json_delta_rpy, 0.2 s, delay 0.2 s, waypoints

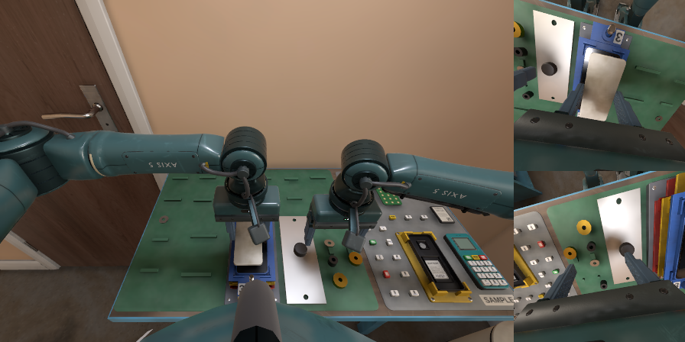R 357 -159 76, -1 0 -100, -1 100 0, 88. L 359 17 98, 0 0 -100, -1 100 0, 55. Base. Head 0 43. Camera 112 -1 503, 73 0 -68, 0 -100 0

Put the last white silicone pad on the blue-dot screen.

{"right": {"position": {"x": 0.4, "y": 0.7, "z": -0.5}, "rotation": {"roll": -0.4, "pitch": -0.1, "yaw": -0.2}}, "left": {"position": {"x": 1.2, "y": -8.0, "z": -10.0}, "rotation": {"roll": -0.1, "pitch": 0.0, "yaw": -0.4}, "grip": 0.47}, "base": {"forward": -0.2, "left": 0.0, "turn_left": 0.0}, "head": {"pan": -0.7, "tilt": 0.0}}
